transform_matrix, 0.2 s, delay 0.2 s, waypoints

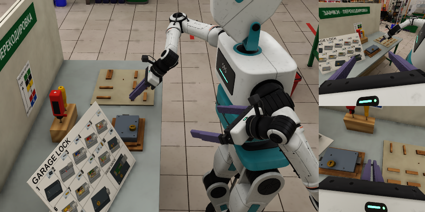R 474 -251 98, 63 -11 -77, -17 -99 1, 8. L 274 247 319, 53 -74 -41, -78 -62 13, 128. Base. Camera 573 1113 1043, -13 -80 -59, -99 16 0
right matrix: 0.757 -0.171 0.631 0.474 -0.128 -0.985 -0.114 -0.251 0.641 0.006 -0.767 0.098; gripper: 0.008
left matrix: 0.347 -0.775 0.528 0.274 -0.251 -0.619 -0.744 0.247 0.904 0.126 -0.409 0.319; gripper: 0.128
base: 0.000 0.000 0.000

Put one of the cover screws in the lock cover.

right matrix: 0.762 -0.119 0.637 0.479 -0.093 -0.993 -0.074 -0.150 0.641 -0.003 -0.768 0.097; gripper: 0.000
left matrix: 0.346 -0.776 0.528 0.274 -0.250 -0.618 -0.745 0.247 0.904 0.126 -0.408 0.319
base: 0.000 0.000 -0.001
